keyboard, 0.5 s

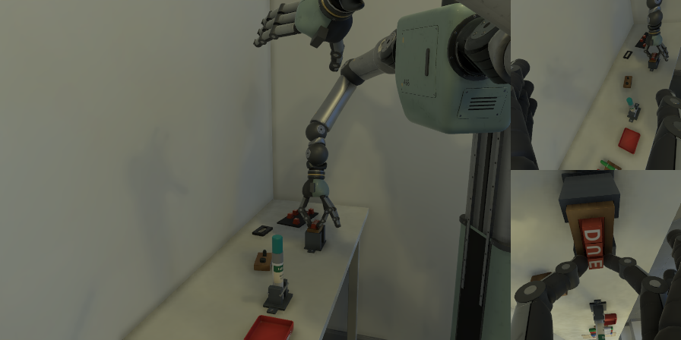R 186 544 1404, -8 95 -31, 94 -4 -35, 14, tips 0 -17 145, 23 78 145, 0 15 148, -23 83 143. L 83 -18 841, -28 41 87, 90 43 9, 126, tips 0 76 145, 23 -74 147, 0 -74 147, -23 -74 147. Base. Camera 636, -1 25 97, 100 3 0

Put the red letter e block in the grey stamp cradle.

R> a1 r20 z23 thumb 0 -13 0 index 0 17 -9 middle 0 13 0 ring 0 13 -10
